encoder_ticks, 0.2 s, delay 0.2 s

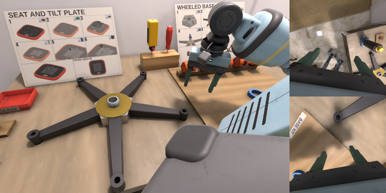R joints -35 73 95 128 101 -109 -84, 300 -492 78, 4 3 -100, 96 29 5, 72. L joints 160 43 -89 86 -64 115 -105, 502 265 275, 0 -1 -100, 44 -90 1, 110. Torso joints 272. Base. Head -52 40. Camera 206 -67 361, 47 -60 -65, -79 -62 0
1648,2874,3126,3506,3195,808,1090,72,3868,2532,1037,3025,1315,3358,857,110,272,0,0,2048,1456,2508

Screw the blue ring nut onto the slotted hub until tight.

1506,2679,3234,3444,3177,820,764,72,3871,2529,1040,3020,1315,3363,856,110,269,0,0,2048,1456,2507
